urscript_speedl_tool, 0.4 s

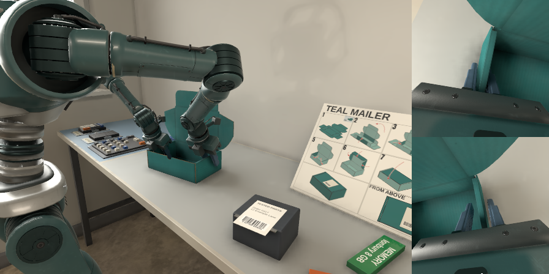R 15 373 919, 30 87 40, 80 0 -60, 30. L -172 401 1055, 29 87 39, 80 0 -60, 15. Base. Camera 422, -1 29 96, 100 2 0

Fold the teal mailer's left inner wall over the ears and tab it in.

speedl(in_tool([0.000, 0.000, 0.000, 0.00, 0.00, 0.00]), a=5) # right
rq_move(184) # right
speedl(in_tool([-0.001, -0.009, -0.003, 0.14, 0.01, 0.09]), a=5) # left
rq_move(196) # left
set_base([0.000, 0.000, 0.000])
